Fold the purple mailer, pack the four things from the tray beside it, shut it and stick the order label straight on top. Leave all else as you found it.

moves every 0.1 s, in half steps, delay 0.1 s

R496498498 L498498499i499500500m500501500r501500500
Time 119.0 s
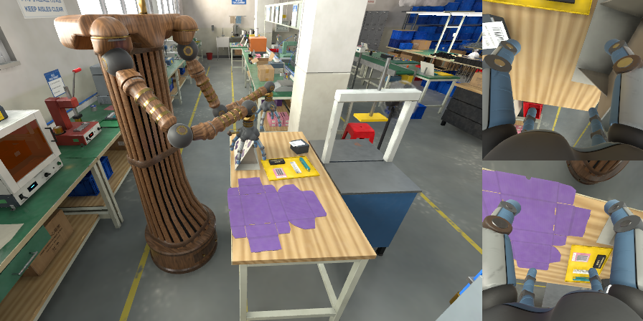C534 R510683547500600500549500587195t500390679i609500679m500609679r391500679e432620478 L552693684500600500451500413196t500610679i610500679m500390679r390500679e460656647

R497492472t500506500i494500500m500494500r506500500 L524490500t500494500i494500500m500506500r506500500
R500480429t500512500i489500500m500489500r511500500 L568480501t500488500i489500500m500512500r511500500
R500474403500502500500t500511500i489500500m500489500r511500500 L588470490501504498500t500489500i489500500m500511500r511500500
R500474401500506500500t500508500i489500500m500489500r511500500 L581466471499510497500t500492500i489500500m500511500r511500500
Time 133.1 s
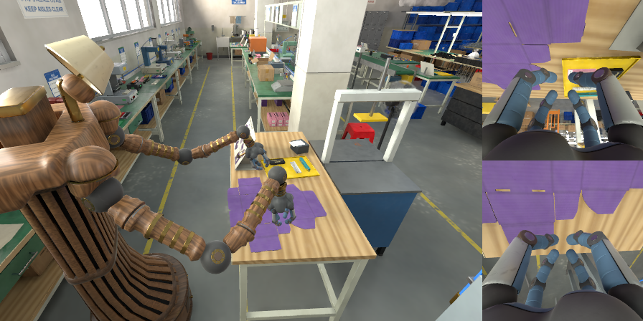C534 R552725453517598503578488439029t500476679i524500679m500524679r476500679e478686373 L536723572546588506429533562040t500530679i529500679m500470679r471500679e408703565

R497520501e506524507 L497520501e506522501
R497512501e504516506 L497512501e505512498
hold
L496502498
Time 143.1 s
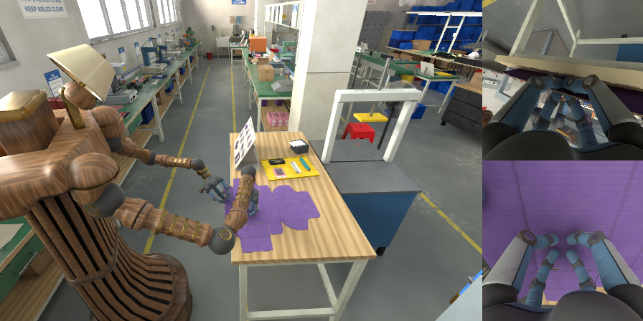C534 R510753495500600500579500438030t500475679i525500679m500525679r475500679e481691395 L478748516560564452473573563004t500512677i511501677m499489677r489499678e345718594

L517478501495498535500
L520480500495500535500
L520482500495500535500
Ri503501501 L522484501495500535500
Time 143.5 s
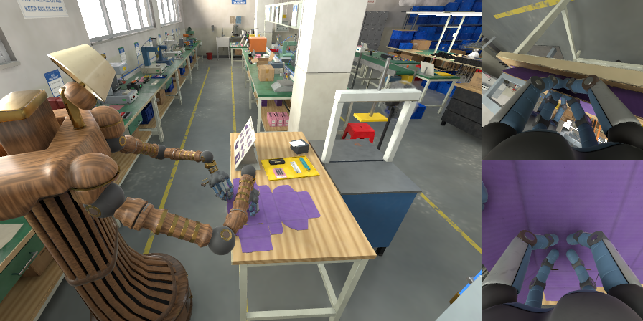C534 R510753495500600500579500438031t500475679i525500679m500525679r475500679e481691395 L481744516542576450453565560003t500512677i511501677m499489677r489499678e363708598

R500504496502500501500t500494501i506501501m501505501r496500500 L520484500496500533500
R513478486514500502500t500489501i511501501m501510501r491500500 L512488499499500522500
R526450477530502503500t500489501i512500501m501511501r489500500
R535434468538502504500t500496500i504500500m500506500r494500500e484514420 L496494498i471496478
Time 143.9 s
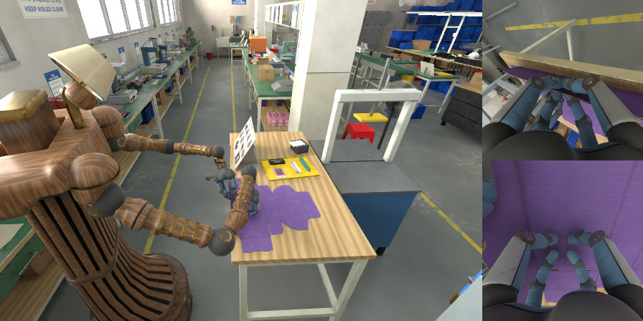C534 R513750494499600507578505438044t500467680i532501680m501531679r470500679e480693388 L485742516527581449441556559003t500512677i511501677m499489677r489498678e373702598

R539438463538500504500t500502499i499499499m499500499r499500500e481514423 L496490498
R552450454538500504500i497499499m499497499r502500500e475520429 L498490499
R562464447537500506500t500503499e468528435 L500490500
R569472441537500506500i498500500e466530445
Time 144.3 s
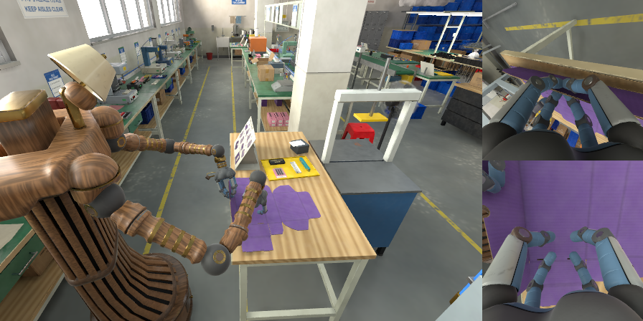C534 R522738486496594535578524442046t500467679i533500679m500533679r467500679e474697372 L484740516527581449442556558003t500512677i511501677m499489677r489498678e374701599

R571476440538500504500t500501500e468528454
R570478440538502504500e472526465
R569478441536502503500e478522477
R569478441536500503500e484516488
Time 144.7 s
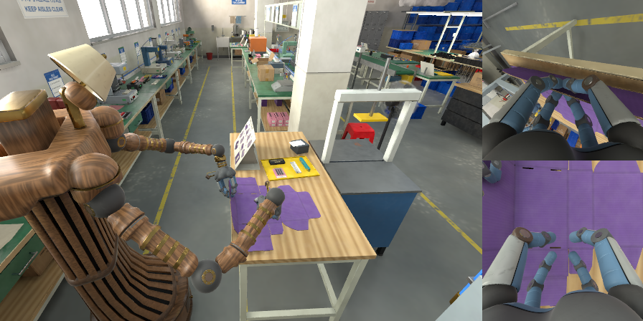C534 R538732474493580559576542451044t500468679i532500679m500532678r468500679e467703363 L484740516527581449442556558003t500512677i511501677m499489677r489499678e374701599

R569480441538500504500e491512496
R564488442536502503500e493512501
R556500446536504503500e492514507
R542512456534508502500
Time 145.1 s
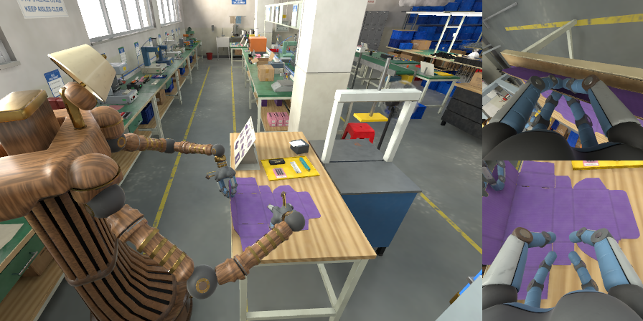C534 R552728461492561579575556465044t500468679i532500679m500532678r468500679e465706362 L484740516527581449442556559003t500512677i511501677m499489677r489499678e374701599

R530522463533512500500
R520530465533514500500
R518536466535516501500
R518540466535516501500
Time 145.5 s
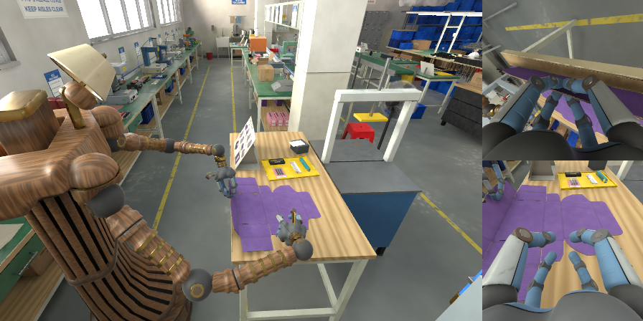C534 R559733453498538592572565474044t500468679i532500679m500532678r468500679e458715364 L484740516527581449442556559003t500512677i511501677m499489677r489498678e374701599

R516538470530514501500
R508522482518510499500
hold
hold
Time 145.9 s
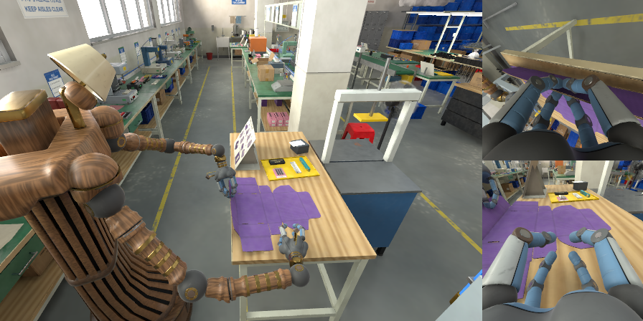C534 R563739448507521598570569481044t500468679i532500679m500532678r468500679e454720367 L485740516527581449442556559003t500512677i511501677m499489677r489498678e374701599

hold
R497498501
hold
L496500500
Lt499481487i471495478
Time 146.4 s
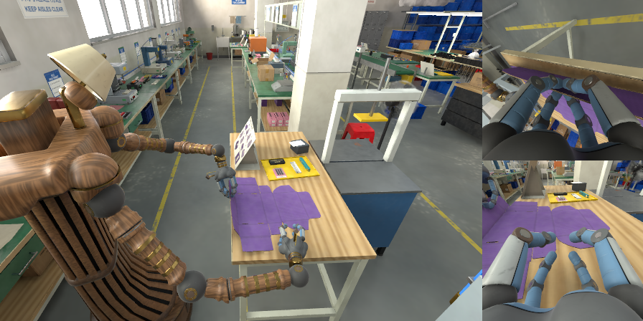C534 R563739448507521598570569480044t500468679i532500679m500532678r468500679e454720366 L484740516527581449442556559003t500512677i511501677m499489677r489498678e373701599

hold
L496498500
hold
hold
B500498501
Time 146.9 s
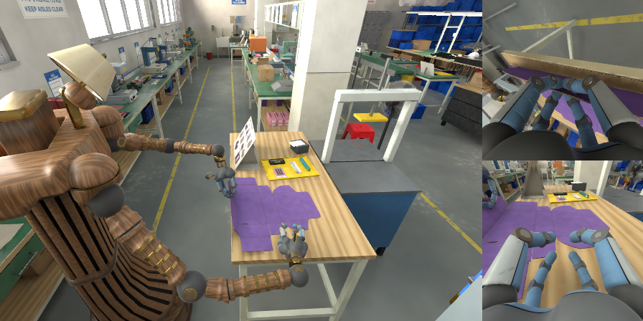C534 R563739448507521598570569480044t500468679i532500679m500532678r468500679e454720366 L484740516527581449442556559003t500512677i511501677m499489677r489498678e373701599

B499494503
B498487507
R498498499502500501500 B496480512
B495472516
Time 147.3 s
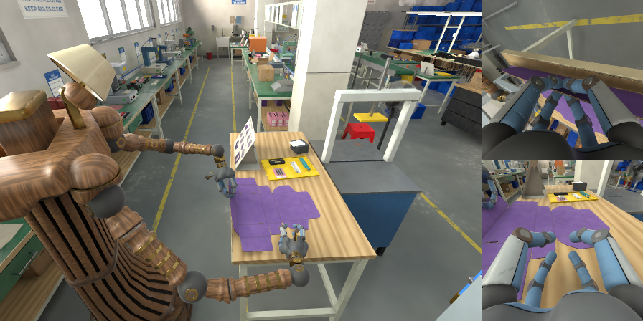C534 R564739448505521598570569481044t500468679i532500679m500532678r468500679e457720364 L484740515528581449441557558003t500512677i511501677m499489677r489498678e371701595

B495466519
B494460522
L501500498 B493455525
B493450528
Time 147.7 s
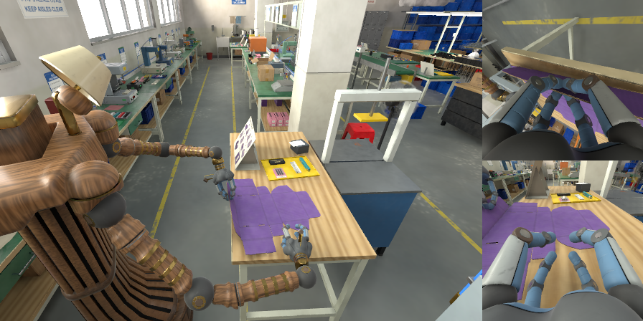C534 R567739447499521598571569486044t500468679i532500679m500532678r468500679e467720356 L483740508531581451437557554003t500512677i511501677m499489677r489498678e366701580

R497498497 B492445531
B492441534
B491438536
B491435537
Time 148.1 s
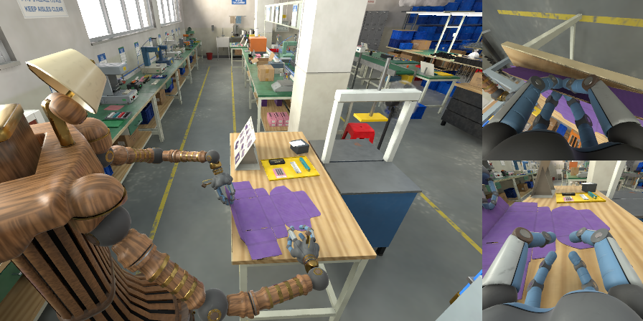C534 R573739445490521597572569493044t500468679i532500679m500532678r468500679e482720344 L483740498536581454433557548003t500512677i511501677m499489677r489498678e359701557

B491433538
B491431539
B490431539
Li470494478 B490431539
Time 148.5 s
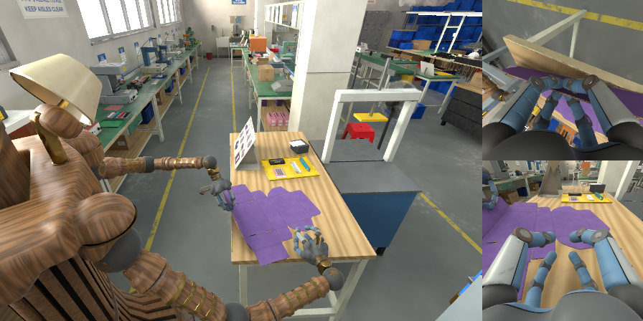C534 R580739444478521595572569501044t500468679i532500679m500532678r468500679e502720333 L485740486541581459427556539003t500512677i511501677m499489677r489498678e355701530

B491432538
B491433538
B491436536
B491439535
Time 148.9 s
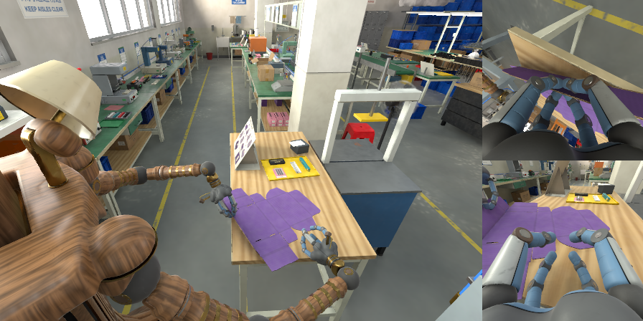C534 R587739443467520592571569510044t500468679i532500679m500532678r468500679e522720324 L488740474545581464423556531003t500512677i511501677m499489677r489498678e353701503

B492442533
B492446531
B493451527
B494457524
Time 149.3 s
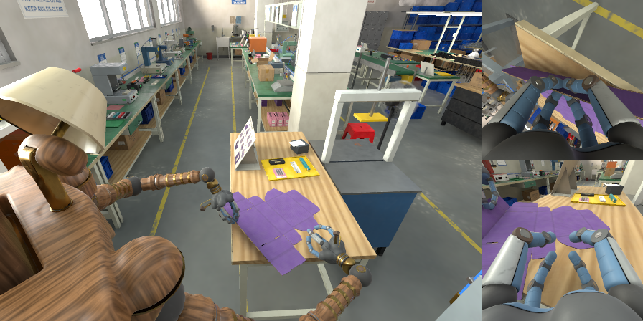C534 R593739443458520589570569517044t500468679i532500679m500532678r468500679e539720319 L491740464549581468421556523003t500512677i511501677m499489677r489498678e354701481

B494463521
B495469518
B496475515
B497482511
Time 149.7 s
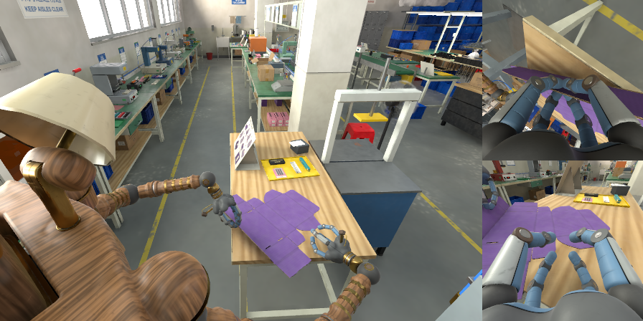C534 R597739444453520586569569521044t500468679i532500679m500532678r468500679e550720317 L494740459551581471419556518003t500512677i511501677m499489677r489498678e356701468

B498489506
hold
hold
hold
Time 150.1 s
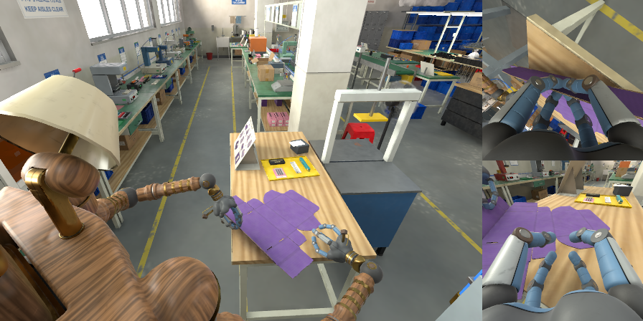C534 R598739444452520585569569522044t500468679i532500679m500532678r468500679e552720316 L495740457551581472419556517003t500512677i511501677m499489677r489498678e356701466

L495474497507500490500
L494448493515500483500
L493438492515500481500t499482488i471494477
L493440492515500481500
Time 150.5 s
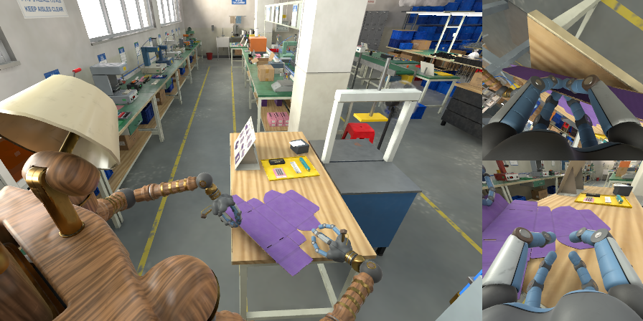C534 R598739444452521585569569522044t500468679i532500679m500532678r468500679e552720316 L494735457557579477423561520003t500511676i511501677m499489677r489499678e353702464

L492442494516498479500e470506488
L492442494515498478500e470506488
L494440495515500478500t499482488i471494478m502531476r532502475
L493440497516500479500
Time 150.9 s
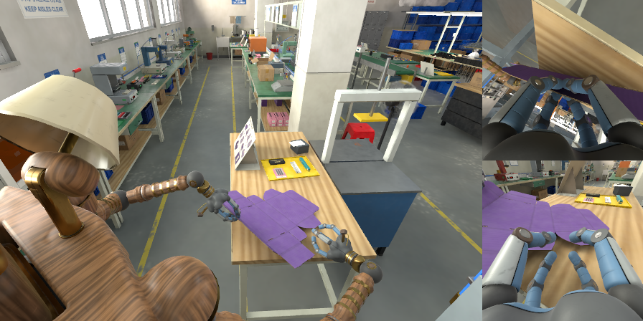C534 R598739444452520585569569522044t500468679i532500679m500532678r468500679e552721316 L494720456570570487435571528003t500511676i510500676m498489677r489499677e344704461

L494442495516500479500
L494446495515500478500t499483489i472494479r533501475
L495466496509500486500
L496486498
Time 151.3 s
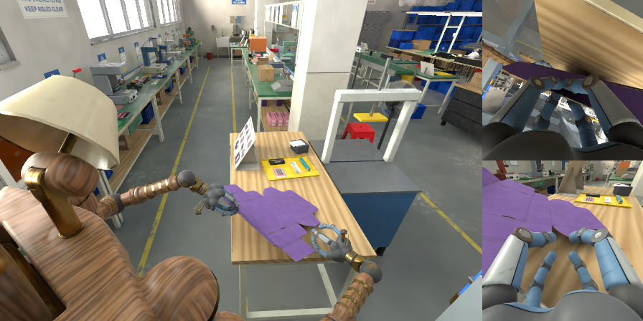C534 R598739444452520585569569522044t500468679i532500679m500532678r468500679e552721316 L493708456580560495446576536003t500511676i510500676m498489677r489499677e340706458

hold
Lt499483489i473495480m502532475r533501474
hold
Lt499484490
R493498497497498507500
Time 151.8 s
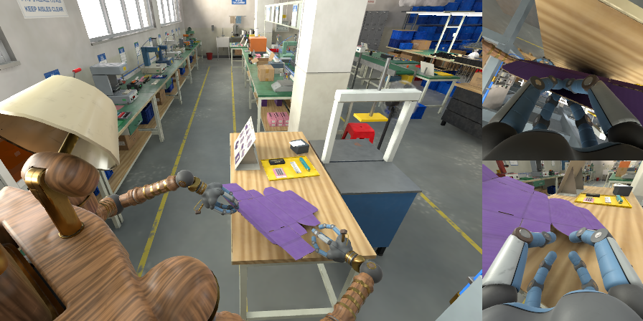C534 R598739444452521585569569522044t500468679i532500679m500532678r468500679e552721316 L493707456580559495446576536003t500511676i510500676m498489677r489499677e340706458

R482500496490494517500
R478500496484490526500 Lt499484490i474495481m502533474r534501473
R476500495484488530500
R469500505486490525500
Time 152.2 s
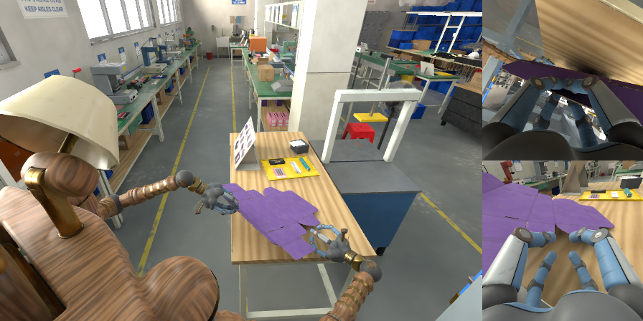C534 R594740443445520581557580519044t500468679i532500679m500532678r468500679e554718319 L493707456580559495446576536003t500511676i510500676m498489677r489499677e340706458

R458500520490492517500
R446498537492494512500t500505500i495500500m500496500r504500500
R438496553e486504525 Lt499485490i475495482m502533473r535500472
R437496559500500500500t500505500i495500500m500496500r504500500e485508524
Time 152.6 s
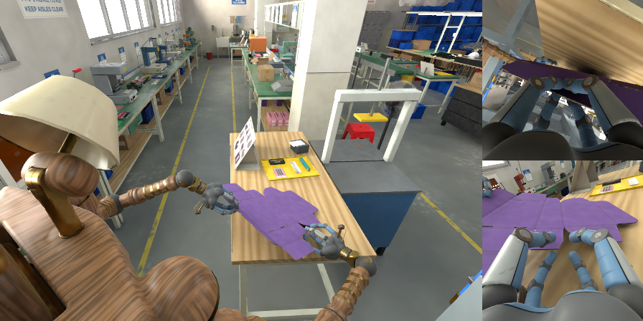C534 R585740449438518576545588516039t500471679i529500679m500530679r470500679e552718324 L493707456580559495446576536003t500511676i510500676m498489677r489499677e340706458

R443496557t500505500i494500500m500496500r505500500e484508526 Lt499485491
R451496550t500505500i494500500m500496500e487504527
R460496543t500505500i494500499m500496500r505500500
R473498529t500505500i494500499m500495500r505500500 Lt499485491i475495483m503534472r535500471
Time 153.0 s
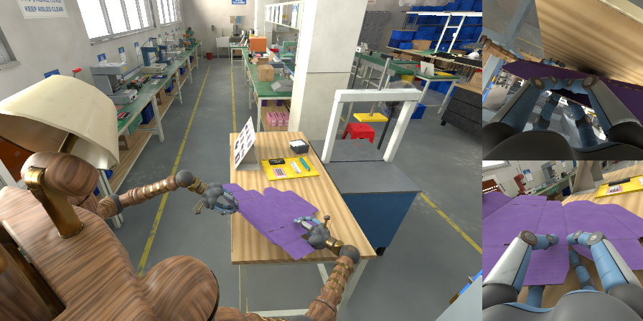C534 R573739462438518576545588516028t500478679i523500679m500525679r475500679e549720329 L493707456580559495446576536003t500511677i510500676m498489677r489499677e340706458

R486498511t500505500i495500500m500495500r505500500
Rt500505500i495500500m500495500r505500500
Rt500505500i495500500m500495500r505500500 Lt499485491i476495483
Rt500505500i495500500m500495500r505500500 Lt499485491
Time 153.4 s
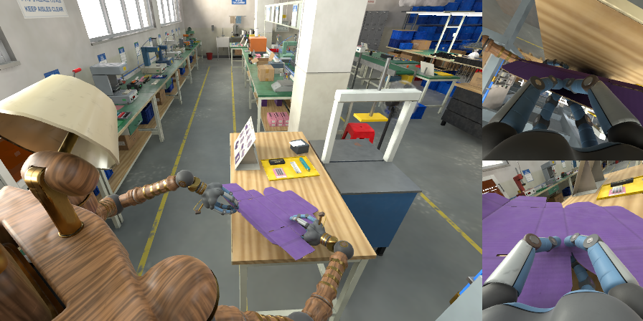C534 R571739465438518577545588516017t500484679i517500679m500520679r481500679e549720329 L493707456580559495446576536003t500511677i510500676m498489677r489499677e340706458

Rt500505500i495500500m500495500r506500500 Lt499486491m502535471
Rt500505500i495500500m500494500r506500500 Lt499486491r536500470
Rt500500499i494500499m500499499r501500499 Lt499486491i476495484
Rt500506496i492500495m500492495r509500495 Lt499486491
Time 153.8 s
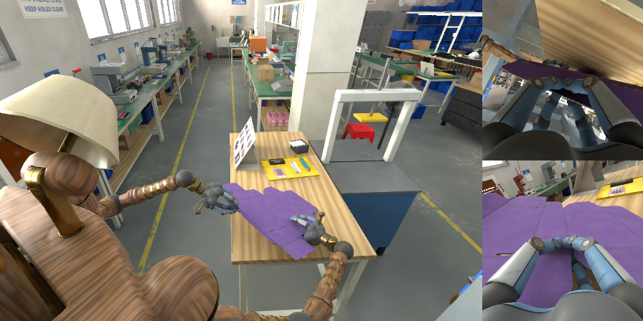C534 R571739464438518577545588516009t500488680i513500680m500516680r484500681e549720329 L493707456580559495446576536003t500511677i510500676m498489677r489499677e340706458

Rt500515490i479500486m500479486r522499486 Lt499486491
R498498499505498494500t500523485i469500476m501468478r533499477 L499502497t499486491m503535470
R500500500514496484500t500525483i466500473m501466476r535499474 L499508497t499486491i477496484
R500502500520496476500t500524484m502468477r533498475 L496512498t499486492
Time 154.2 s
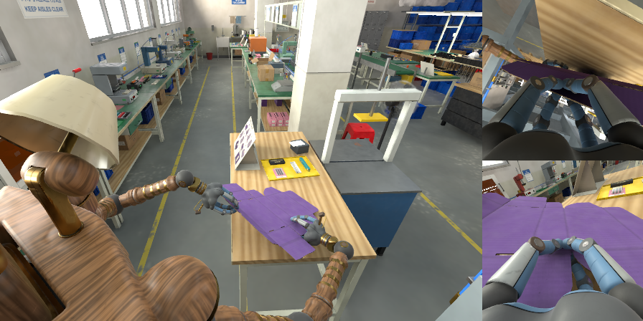C534 R571740465438518577548586519004t500490678i510500678m498513677r488501678e549720330 L493708456580559495446576536003t500511677i510500676m498489677r489499677e340707457

R500502500521494472500i467499475m503468477 L496512498t499486492r536500469
R500500500521494474500m505468477 L496514498t499486492i477495485
R500500500518494475500 L495522496t499486492m502536470
R498502499516494474500 L495528496t499486491
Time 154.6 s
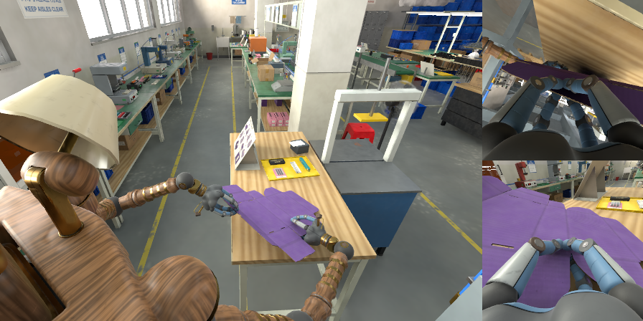C534 R572740465438517577562571533003t500490678i509502677m496513678r488500678e548720331 L493712456580559495446576536003t500511677i510500677m499489677r489499677e339710455

R500500500516494474500m508468477 L496530498t499486491m502536469r537499469
R500500500516494474500 L497530497499500502500t499486492i478495485e494508493
R500500500516494474500 L495530496t499486492
R498500499517492473500t499523484m511468477e507490503 L495530496t499487492
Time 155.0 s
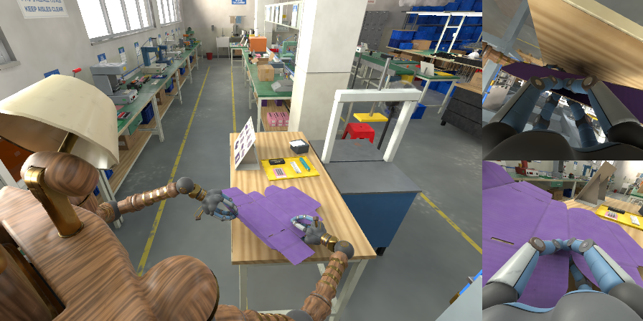C534 R572741465439520577572555543004t500490678i508502677m495513678r487500678e548720331 L492719455580560495446576536003t500511677i510500677m498489677r489499677e337712452

R495500497517492473500m506467476r534500475 L497530497t499486492
R494498495518492471500 L498528499t499486491i477496485m503537467r531501477
R493498497518492471500 L498530499t499486491r531501476
R493498497518490471500 L499530497t499486491i478496485r533501475
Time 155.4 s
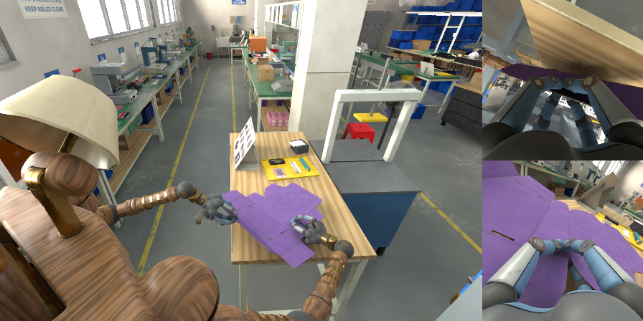C534 R572741465439522576578534552003t500491678i507503676m492513677r487500678e548721330 L492726455580560494446576535003t500512677i510500676m498489676r489500677e336716448

R491500496518490471500 L499530497t499485491r533501474
R491498496518490471500 L498528499499500502500t499485491i478495486
R491498496516490470500 L499528497t499485491i479495486m503537467
R489500495516490470500 L499530497t499485491
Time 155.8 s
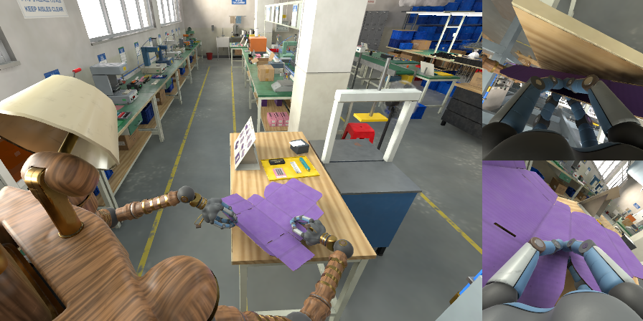C534 R571741464440524576580511560003t500491678i506503676m492513677r487500679e547722330 L491732455580560494445576535003t500512677i510500676m498490676r489500677e335718446

R488502492516488470500 L498532499t499485491
R486502491516488470500e503498497 L500534500t499485491i479495487r534501473
R484504491516488470500e503500495 L500534500t499485491
R484506491516488470500e500502496 L501536498t499485491
